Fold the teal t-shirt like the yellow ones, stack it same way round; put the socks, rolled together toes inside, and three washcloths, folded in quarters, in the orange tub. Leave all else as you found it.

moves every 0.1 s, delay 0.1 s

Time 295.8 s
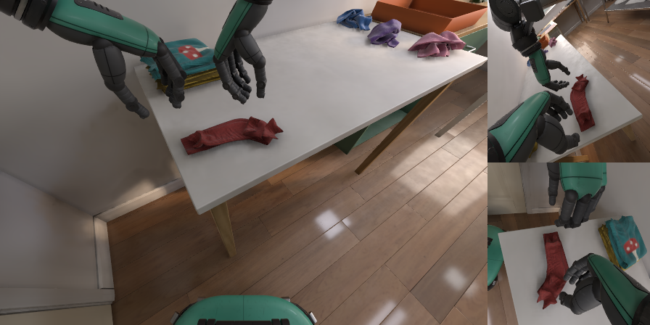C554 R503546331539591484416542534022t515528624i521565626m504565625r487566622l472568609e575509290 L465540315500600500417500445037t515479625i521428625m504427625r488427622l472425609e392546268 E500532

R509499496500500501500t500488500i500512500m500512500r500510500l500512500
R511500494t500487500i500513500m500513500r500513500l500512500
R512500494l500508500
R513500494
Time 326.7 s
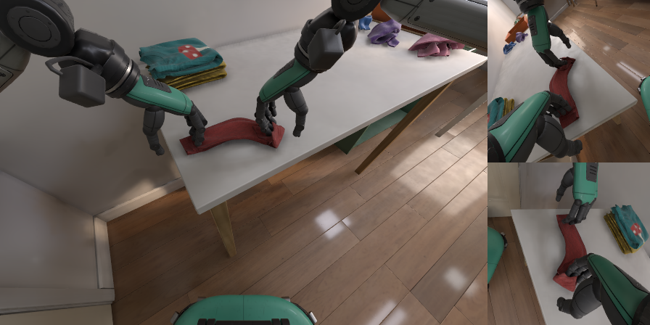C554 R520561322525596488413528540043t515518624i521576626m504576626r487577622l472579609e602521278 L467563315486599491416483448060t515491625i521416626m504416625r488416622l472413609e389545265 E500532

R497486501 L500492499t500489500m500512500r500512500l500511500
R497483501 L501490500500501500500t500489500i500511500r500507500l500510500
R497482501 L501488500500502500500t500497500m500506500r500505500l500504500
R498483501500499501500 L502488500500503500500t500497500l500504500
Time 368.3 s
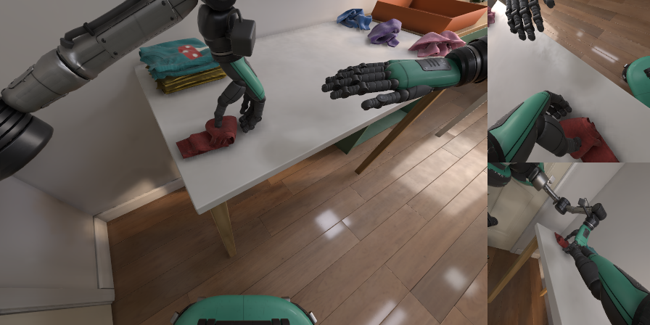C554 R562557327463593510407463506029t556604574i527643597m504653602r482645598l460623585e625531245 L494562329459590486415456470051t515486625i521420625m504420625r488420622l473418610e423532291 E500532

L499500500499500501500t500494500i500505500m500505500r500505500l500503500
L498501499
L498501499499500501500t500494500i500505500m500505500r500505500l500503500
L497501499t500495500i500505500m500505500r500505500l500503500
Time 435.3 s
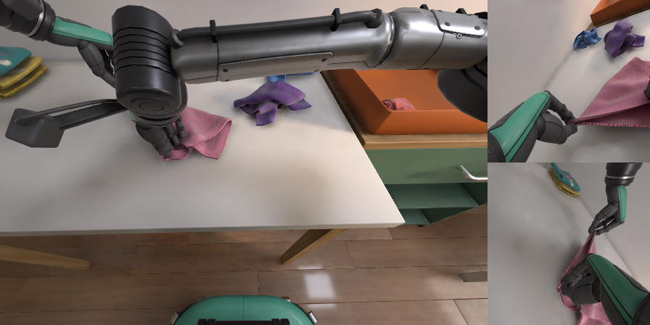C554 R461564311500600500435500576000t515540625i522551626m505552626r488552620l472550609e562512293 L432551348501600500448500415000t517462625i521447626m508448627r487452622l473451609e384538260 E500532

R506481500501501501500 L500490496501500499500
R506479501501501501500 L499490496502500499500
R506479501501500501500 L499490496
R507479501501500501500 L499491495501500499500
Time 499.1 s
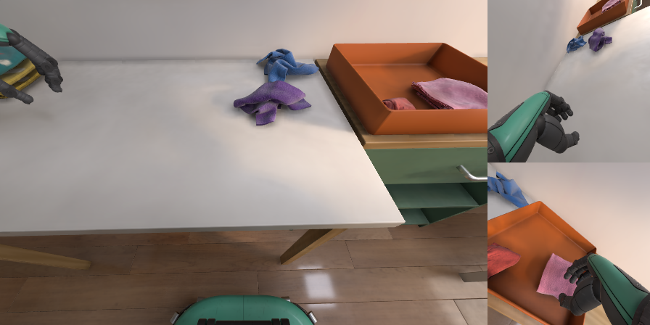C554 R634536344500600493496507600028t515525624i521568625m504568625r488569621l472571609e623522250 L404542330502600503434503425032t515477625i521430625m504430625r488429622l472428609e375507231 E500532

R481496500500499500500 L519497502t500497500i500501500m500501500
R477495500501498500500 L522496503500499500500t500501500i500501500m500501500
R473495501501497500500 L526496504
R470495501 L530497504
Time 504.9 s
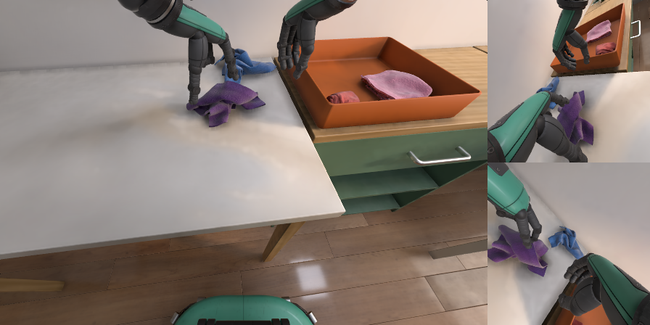C554 R526543352500600500462500593030t515524624i521569625m504569625r488570621l472572609e599522280 L486545339500600500439500421096t515512623i523396625m506394626r490460566l479461560e406484266 E500532

hold
hold
L500500498500501500500t500498501i500502501m500503500
L500501497500503500500t500492501i500508500m500508499e495507502
L500502496500504500500t500489501i500511500m500511500e492511503
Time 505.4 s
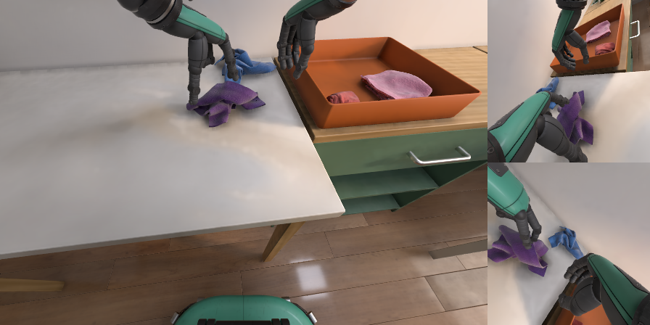C554 R526543352500600500462500593030t515524624i521569625m504569625r488570621l472572609e599522280 L486545339500600500438500422096t515511623i523397625m506395626r490460566l479461560e406484266 E500532

L500502496500505500500t500488501i500511500m500512500e492511503
L500502495500505500500t500488500i500510500m500513500
L500503495500505500500t500488500i500512500m500512500
L500504495500506500500t500489500i500511500m500512500
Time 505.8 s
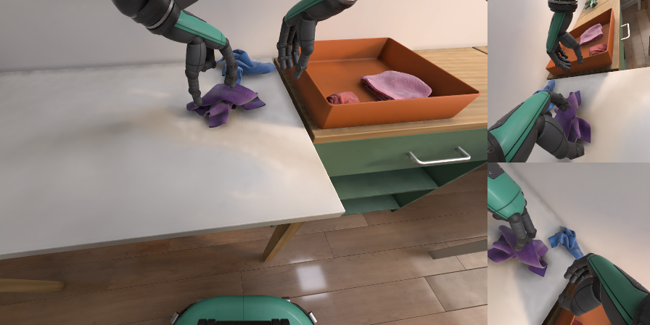C553 R526543352500600500462500593030t515524624i521569625m504569625r488570621l472572609e599522280 L486546337500600500433500426069t515496625i523412626m506411625r490460566l479461560e403488267 E500532

L500505495500507500500t500488500i500511500m500512500
L499506496500507500500t500489500i500512500m500512500
L499506496500507500500t500490500i500512500m500512500
L500506496500507500500t500491500i500506500m500505500
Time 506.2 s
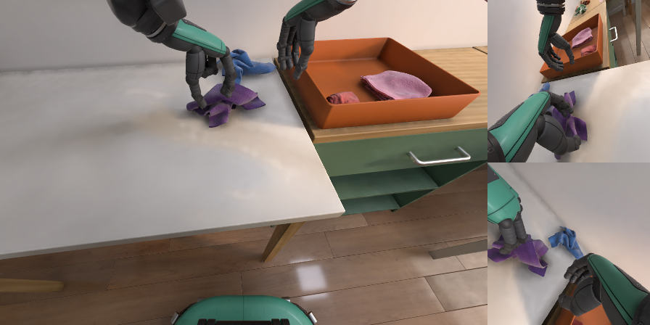C554 R526543352500600500462500593030t515524624i521569625m504569625r488570621l472572609e599522280 L485548335500600500426500433044t515484625i523425626m506424625r490460566l479461560e401491268 E500532

L500507497500507500500t500497500i500504500m500505500
L499508498500507500500t500496500
L499508499500507499500t500498499i500503499
L499508499500506499500t501492498i500504499m500504499r500500498l500500499
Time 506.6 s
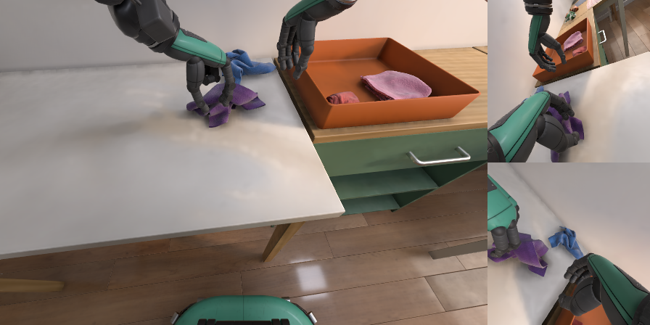C554 R526543352500600500462500593030t515524624i521569625m504569625r488570621l472572609e599522280 L485552334500600500419500442029t515476625i523433626m506432625r490460566l479461560e399494269 E500532

L500509499500506500500t500498500i501500500m500501500r500500499l501500500
L500510499500507500500i500498500
L499510500500507500500r500500501l500500501
L499510500500505500500i500499500m500499500
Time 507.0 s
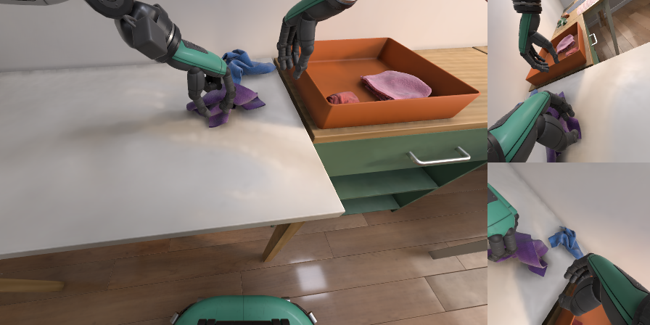C553 R526543352500600500462500593030t515524624i521569625m504569625r488570621l472572609e599522280 L485556334500600500413500450025t515473624i524433625m506434625r490460566l479461559e398498270 E500532

L499510500500504500500
L498509502500503500500
L498508504
L498508505500501500500
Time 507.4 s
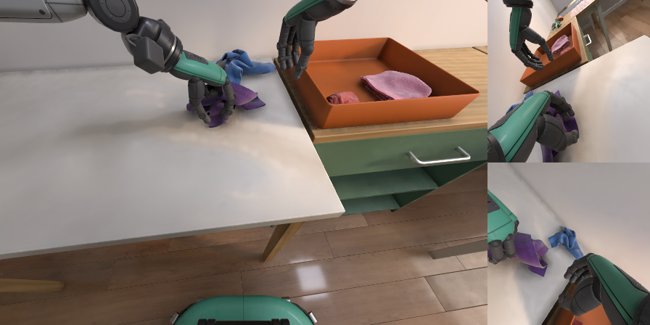C553 R526543352500600500462500593030t515524624i521569625m504569625r488570621l472572609e599522280 L484561335500600500411500455026t515473624i524433625m506433625r490460566l478461560e398501272 E500532

L498507505
L499504503
hold
hold
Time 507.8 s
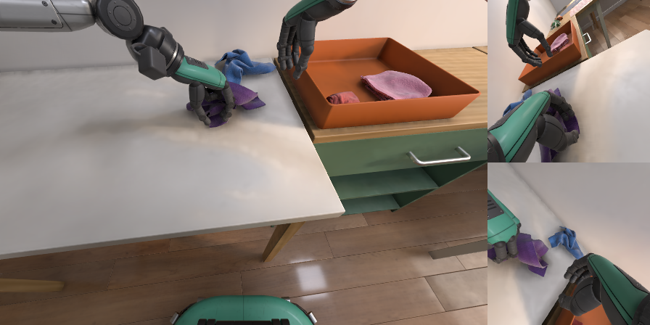C553 R526543352500600500462500593030t515524624i521569625m504569625r488570621l472572609e599522280 L484563336500600500410500456026t515473624i524433625m506433625r490460566l478461560e399502273 E500532

hold
L500500500
L500501500
L500502499
L500503499
L500503500
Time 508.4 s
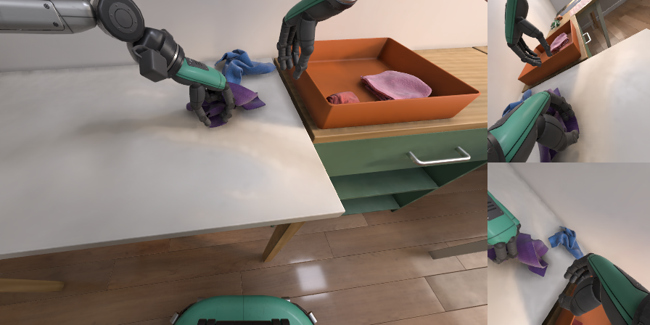C554 R526543352500600500462500593030t515524624i521569625m504569625r488570621l472572609e599522280 L484564336500600500410500456026t515473624i524433625m506433625r490460566l478461560e399502273 E500532

L500503500
hold
L500502499
hold
L499502500m500499501
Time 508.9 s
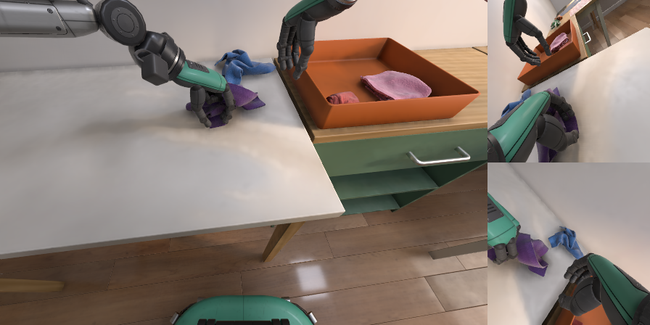C553 R526543352500600500462500593030t515524624i521569625m504569625r488570621l472572609e599522280 L484565336500600500410500456025t515473624i524433625m506433625r490460566l478461560e399503273 E500532

L499503500
hold
Li500499501
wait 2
L500502500t500495500i500505500m500504501
L501503500i500506500
L502503501t500495500i500507500m500505500
L502503501t500495500i500507500m500505500
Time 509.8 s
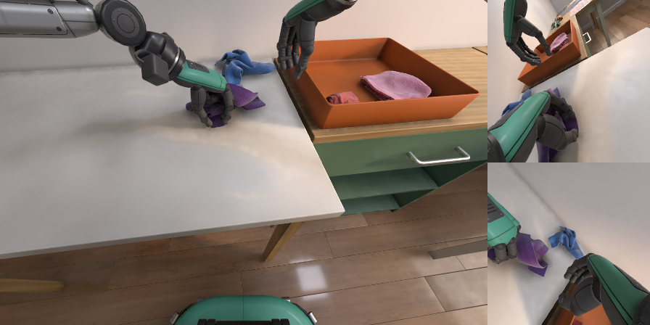C553 R526543352500600500462500593030t515524624i521569625m504569625r488570621l472572609e599522280 L484565337501600500410501456019t515470625i524436626m506435625r490460566l478461560e399503273 E500532

Lt500495500i500507499m500505500
L501503500t500495500i500507499m500504500
L502503501t500495499i500507499m500505500
L502503501t500494500
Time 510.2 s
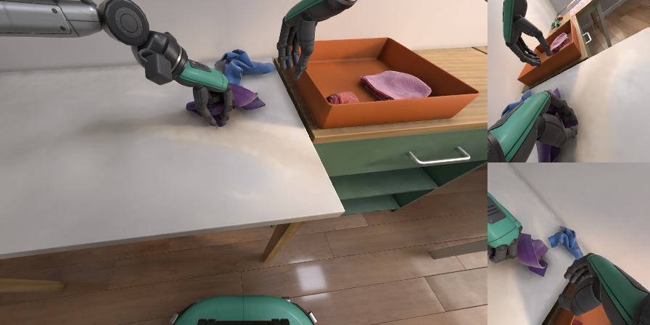C553 R526543352500600500462500593030t515524624i521569625m504569625r488570621l472572609e599522280 L485565337501600500410501456008t515466625i524444625m506441625r490460566l478461560e400503274 E500532

Lt500494500i500505500m500504501
L500503500i500505500m500504501
Lt500492499i499505499m500504500
L500503500t500492499m500505500
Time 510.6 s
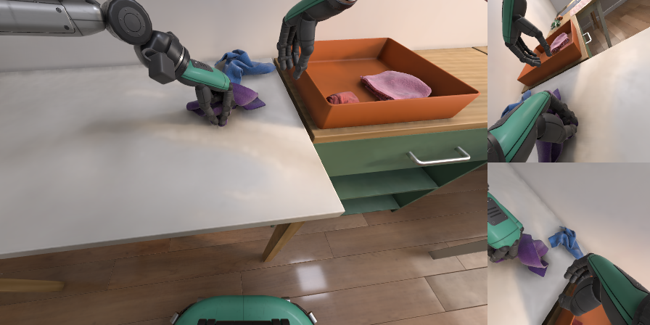C553 R526543352500600500462500593030t515524624i521569625m504569625r488570621l472572609e599522281 L486565337501600500410501456000t515462625i524450626m506445626r490460566l478461560e400503275 E500532

Lt500492499m500505500
Lm500505500
Lt501491497i499503499m500503498
Lt503476491i497510496m499510495r500499498l501500498
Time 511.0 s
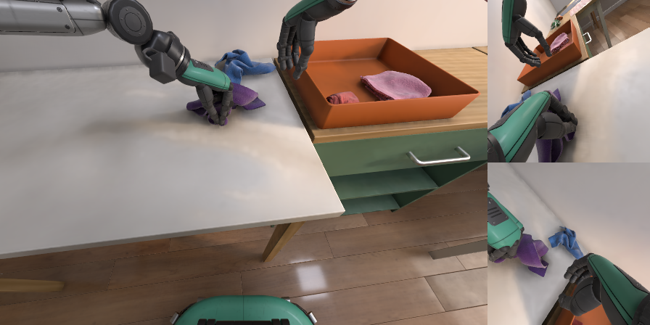C553 R526543352500600500462500593030t515524624i521569625m504569625r488570621l472572609e599522281 L486565337500600500410501456000t514459626i524452625m506450626r490460566l478461560e400502275 E500532

Lt505464483i494516492m498515491r500500497
Lt505461480i493517491m498516490l501500497
Li493516492r500500497l501500497
Lr500500497
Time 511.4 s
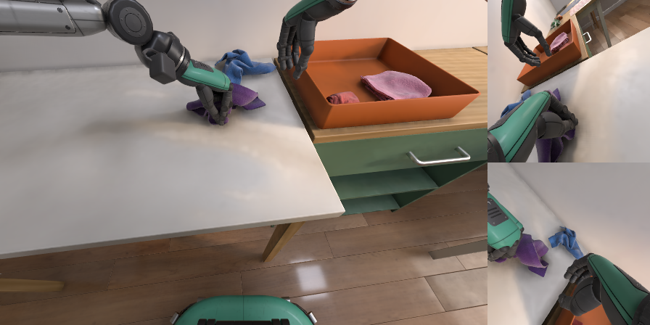C553 R526543352500600500462500593030t515524624i521569625m504569625r488570621l472572609e599522280 L486565337500600500410500456000t515455625i525453625m506452625r490460564l479461558e400503275 E500532

Lm499515491r500500497l501500498
Lr500500497l500500498
L500497500l500500498
L499493500501500499500r500499497l500500498
L499488499501501498500l500499498
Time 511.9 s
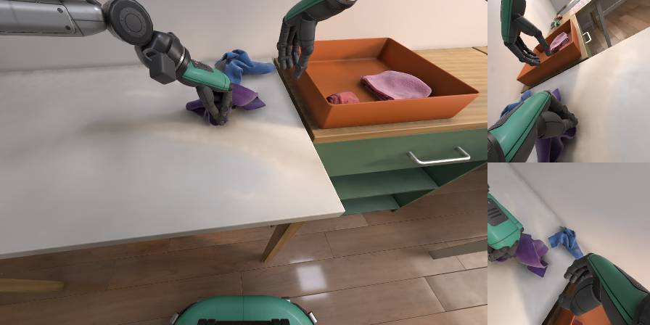C553 R526543352500600500462500593030t515524624i521569625m504569625r488570621l472572609e599522280 L486565337500600500410500456000t515452624i524452625m506453624r490460560l479461554e400502275 E500532

L498483499502501498500r500499498
L497481499502500497500l500499499
L496480499502499496500r499499499l500499499
L494480500502498495500
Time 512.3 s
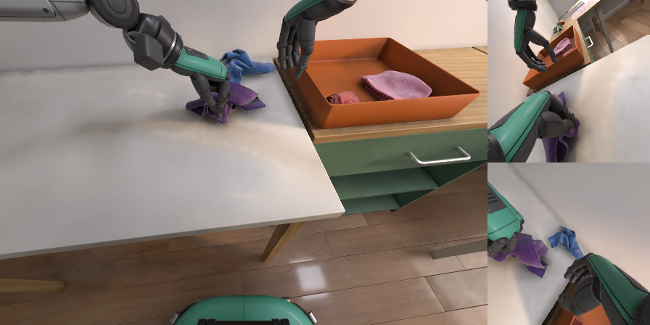C553 R526543352500600500462500593030t515524624i521569625m504569625r488570621l472572609e599522280 L485558337504600502410504457000t515453624i524452625m506453624r490459557l479460552e398502272 E500532

L493481501502498495500r500499499l500499499
L492484501502498496500r500499499l500499499
L493486500502499497500r500499499
L495490500t500503500i499497500m501497501r500499501l500500501
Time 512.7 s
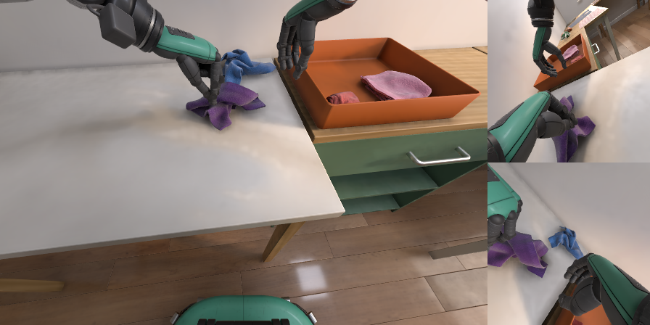C553 R526543352500600500462500593030t515524624i521569625m504569625r488570621l472572609e599522280 L482550338510599506412512454000t515453624i524452625m506453624r490458556l478458551e394502268 E500532

L498496500500500499500t500504500r500501504l501502504
L500499500t500504500i500498501m500497502r500502506l501502506
Lt500496497i500502499m499501499r500501504l501501504
Lt500498498i500502499m499500500r500500501l500500501
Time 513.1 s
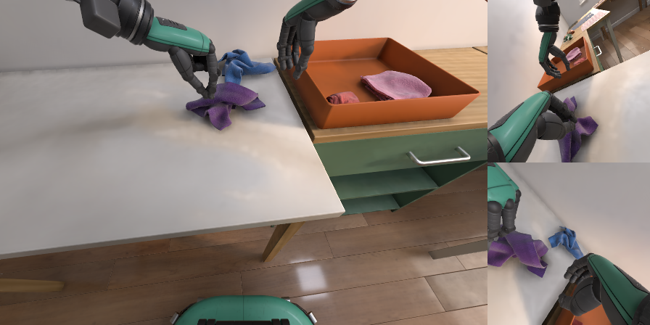C554 R526543352500600500462500593030t515524624i521569625m504569625r488570621l472572609e599522280 L481548338512599507412514454000t515457624i524448626m506450625r490459560l479460554e393502267 E500532

Li500502499
Lt500497499
L500500499500498500500t500498499i500501500m500498500r500500501
L501501497500494500500t500504500i501497500m500494501r500500502l500500502
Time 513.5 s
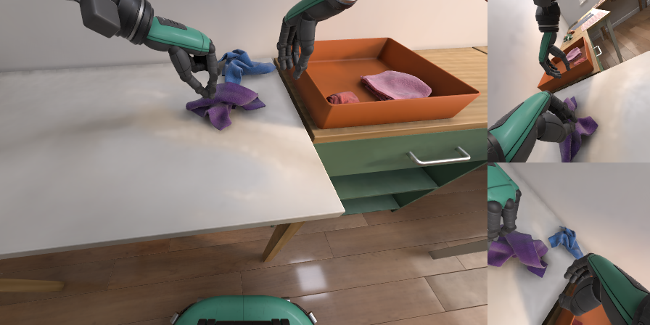C553 R526543352500600500462500593030t515524624i521569625m504569625r488570621l472572609e599522280 L481548338512599507412514454000t516457623i525449625m505451625r490459561l478460556e393502267 E500532

L502500495500492500500t499510501i501491501m500489502r500501504l501501503
L503500494501490499500t500511501m500489502
L503501494501489499500i500493500m501494500r500500502l501501502
L503502494500488499500t500503500i498497499r500500502
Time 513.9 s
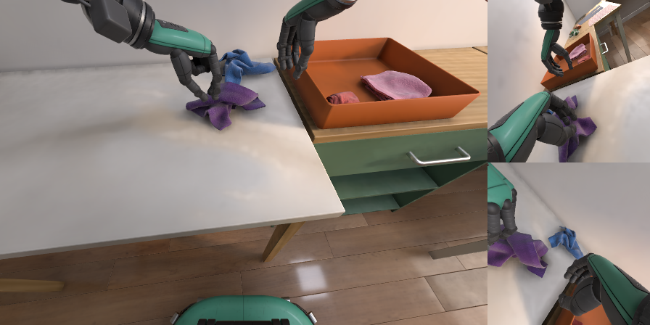C553 R526543352500600500462500593030t515524624i521569625m504569625r488570621l472572609e599522280 L482548336512599509418515445008t515464624i526442626m505441626r490460564l479461558e392499265 E500532

L504502495500487500500i498499499l500500501
L504503495500487500500
L504504495500486499500
L503505495500485499500e508486497
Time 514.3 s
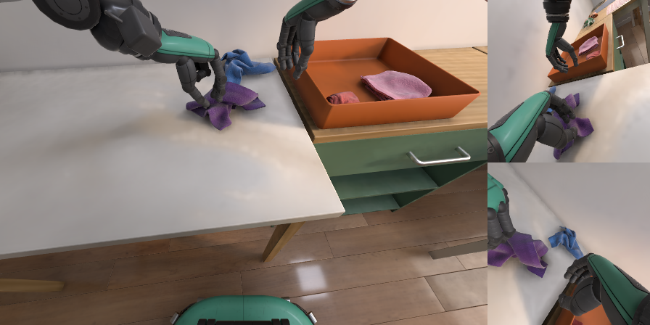C554 R526543352500600500462500593030t515524624i521569625m504569625r488570621l472572609e599522280 L483549334511599511430516430013t515467624i524439625m506439625r490460566l479461559e394493262 E500532

L503504496500484500500
L503505497500484500500
L503505499501484500500e510492504
L503505500501484500500e508500509
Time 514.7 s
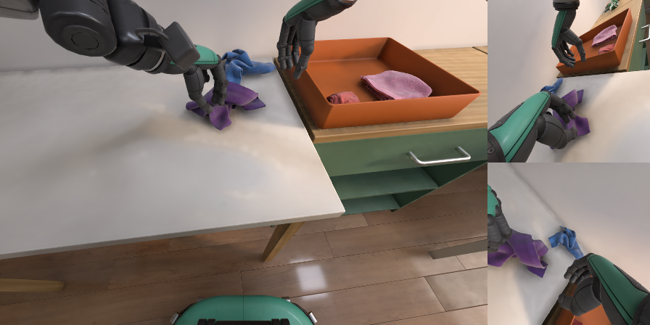C554 R526543352500600500462500593030t515524624i521569625m504569625r488570621l472572609e599522280 L484551333509599514446517418013t515467624i524439625m506439625r490460566l479461560e398486261 E500532

L504506500500484500500e507505513
L503505501501484499500e507508514
L503506502501484499500e508508515
L503507502501485500500e510508516
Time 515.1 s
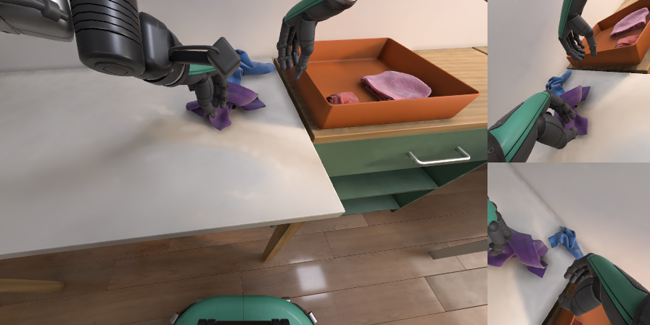C553 R526543352500600500462500593030t515524624i521569625m504569625r488570621l472572609e599522280 L486554333506598517467518407013t515467624i524439625m506439625r490460566l479461560e401488266 E500532

L503507502501486500500e510509516
L502508502501487500500e509512516
L501509503501488500500e509510514
L500510502501490500500e508510512
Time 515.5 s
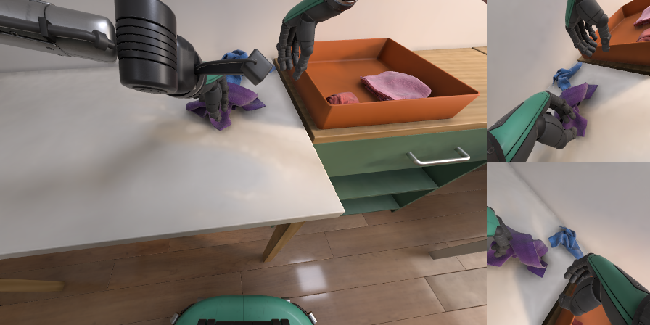C553 R526543352500600500462500593030t515524624i521569625m504569625r488570621l472572609e599522280 L487557335502598520488520403013t515467624i524439625m506439625r490460566l479461560e405492273 E500532

L500512502500494500500e504514511
L500515502e499519510
L500512501e500515507
hold
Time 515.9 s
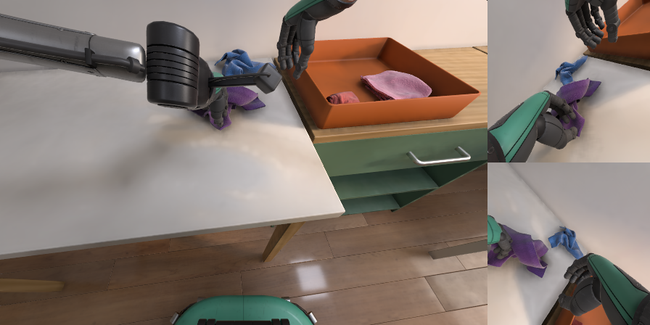C553 R526543352500600500462500593030t515524624i521569625m504569625r488570621l472572609e599522280 L487562336500598521500521402013t515467624i524439625m506439625r490460566l479461560e407498277 E500532

L500501500
Lt500499500
hold
hold
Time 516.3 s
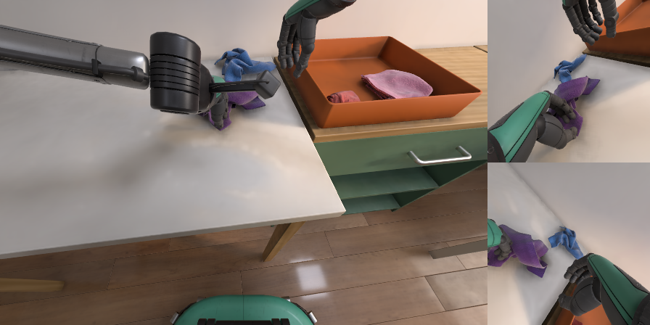C554 R526542352500600500462500593030t515524624i521569625m504569625r488570621l472572609e599522280 L487563336500598521500521402013t515467624i524439625m506439625r490460566l479461560e406499278 E500532

Lt500500501
hold
L500500500
L500501500
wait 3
Lt500501499
L500501500
hold
